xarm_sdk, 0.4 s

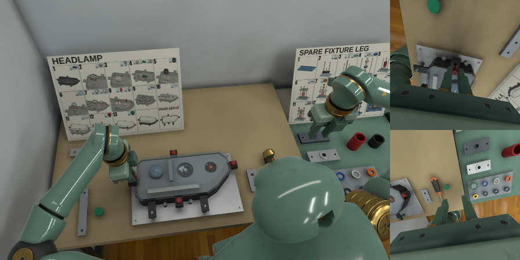R 376 -282 208, 1 -1 -100, -23 -97 0, 32. L 495 268 92, -4 -16 -99, 97 -23 0, 14. Base. Camera 72 259 902, 52 -24 -82, -37 -93 4
right.set_servo_cartesian([376.0, -281.6, 208.1, 179.8, -0.9, -13.3])
right.set_gripper_position(251)
left.set_servo_cartesian([495.5, 267.6, 91.9, -179.7, 9.6, 77.0])
left.set_gripper_position(107)
base.move(0.0, 0.0, 0.0)

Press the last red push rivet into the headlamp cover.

right.set_servo_cartesian([376.1, -281.5, 208.1, 179.8, -0.9, -13.3])
left.set_servo_cartesian([497.0, 270.2, 82.3, -179.7, 9.6, 76.9])
left.set_gripper_position(0)
